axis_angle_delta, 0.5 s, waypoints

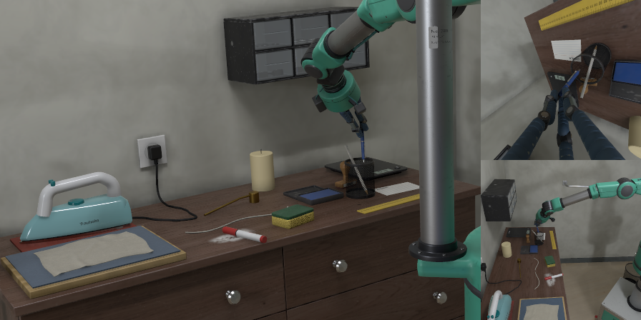R 912 454 182, 63 -22 -74, -75 8 -66, 12. Camera -1256 156 631, 93 28 -23, 27 -96 -7

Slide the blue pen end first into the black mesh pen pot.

position: -1.6 -0.4 -5.8; gripper: 1.0
